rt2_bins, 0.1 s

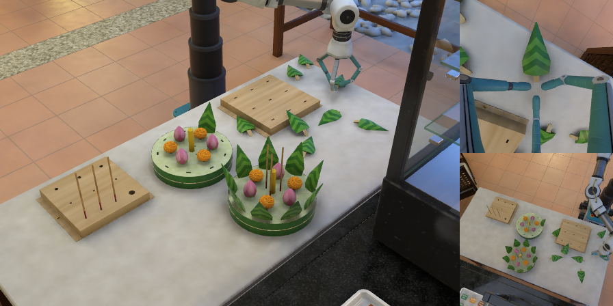R 661 31 0, 0 0 -100, 100 -4 0, 22, tips 0 -18 167, 15 9 167, -15 9 167. Base. Camera 1684 -1336 1056, -59 51 -62, 66 75 -1

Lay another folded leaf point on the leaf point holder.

0 128 128 127 128 128 128 222 128 128 128 128 128 128 128 128 128 128 128 128
